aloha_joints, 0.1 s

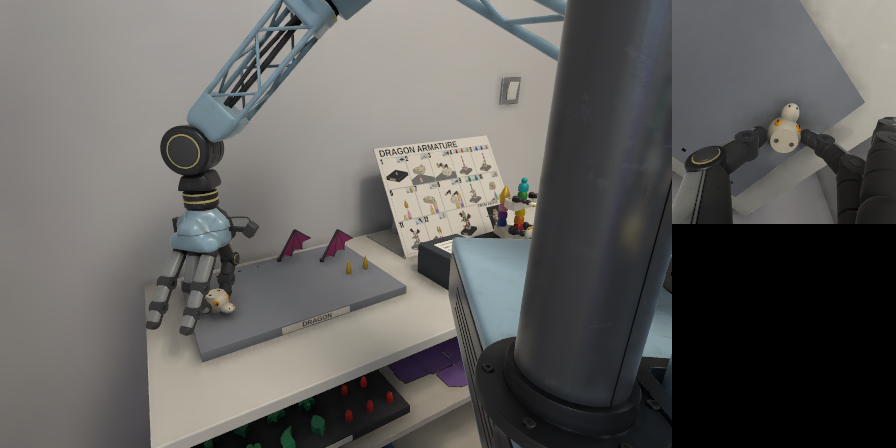R joints -39 53 39 97 -42 46 -77, 337 641 53, -3 1 -100, -99 11 3, 41, tips 0 -34 176, 30 121 161, 0 31 178, -30 124 157. Torso joints 515. Camera -233 291 409, 93 17 -34, 17 -98 -4
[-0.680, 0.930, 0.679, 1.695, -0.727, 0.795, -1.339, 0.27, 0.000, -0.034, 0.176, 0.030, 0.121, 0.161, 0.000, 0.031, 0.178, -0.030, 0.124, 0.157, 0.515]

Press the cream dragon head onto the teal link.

[-0.680, 0.930, 0.679, 1.694, -0.727, 0.795, -1.339, 0.16, 0.000, -0.013, 0.170, 0.030, 0.116, 0.164, 0.000, 0.001, 0.167, -0.030, 0.116, 0.163, 0.515]
